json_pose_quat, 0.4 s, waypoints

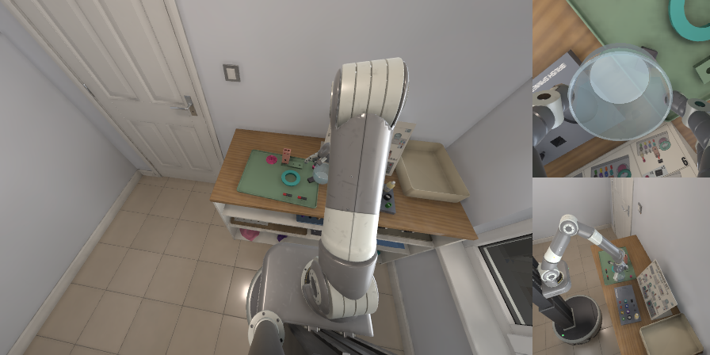R 572 -56 1005, 2 1 -100, 73 68 2, 94, tips 0 -61 176, 30 99 175, 0 57 178, -30 95 176. Base. Camera 11 166 1724, 56 7 -83, 13 -99 0
{"arm": {"position": [0.572, -0.056, 1.005], "rotation": [0.004, 0.399, 0.917, 0.010], "gripper": 0.094, "thumb": [0.000, -0.061, 0.176], "index": [0.030, 0.099, 0.175], "middle": [0.000, 0.057, 0.178], "ring": [-0.030, 0.095, 0.176]}, "base": [0.000, 0.000, 0.000]}

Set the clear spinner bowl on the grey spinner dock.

{"arm": {"position": [0.573, -0.147, 0.985], "gripper": 0.079, "thumb": [0.000, -0.051, 0.176], "index": [0.030, 0.095, 0.176], "middle": [0.000, 0.041, 0.177]}}
